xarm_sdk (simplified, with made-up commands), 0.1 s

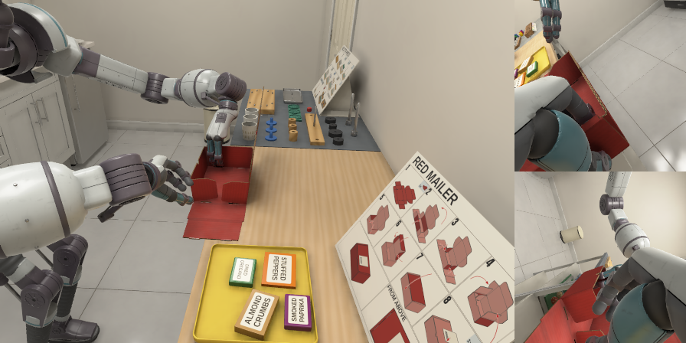R 643 -213 968, 54 44 -72, -37 89 27, 30, tips 22 33 153, 30 83 155, 6 83 154. L 677 133 891, 1 -1 -100, 14 99 -1, 3, tips 22 -48 153, 30 -73 154, 5 -71 154. Base. Camera 848 -1011 1460, -3 88 -47, 100 4 3
right.set_servo_cartesian([642.6, -213.0, 968.1, 159.5, 39.8, -171.0])
right.set_gripper_position(215)
right.move_thumb(21.6, 32.7, 153.2)
right.move_index(29.9, 82.9, 154.6)
right.move_middle(6.1, 83.4, 154.4)
left.set_servo_cartesian([677.3, 133.1, 890.9, -179.6, 0.5, 172.2])
left.set_gripper_position(24)
left.move_thumb(21.5, -48.1, 152.9)
left.move_index(29.7, -73.0, 154.5)
left.move_middle(5.5, -70.7, 153.9)
base.move(0.0, 0.0, 0.0)

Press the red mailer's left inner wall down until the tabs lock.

right.set_servo_cartesian([642.7, -212.8, 968.2, 159.5, 39.9, -171.0])
right.set_gripper_position(214)
right.move_thumb(21.7, 32.8, 153.2)
right.move_index(29.9, 82.5, 154.3)
right.move_middle(6.1, 83.2, 154.3)
left.set_servo_cartesian([676.7, 132.3, 890.9, -179.6, 0.5, 174.6])
left.set_gripper_position(0)
left.move_thumb(22.0, -47.5, 152.9)
left.move_middle(5.5, -70.8, 153.9)
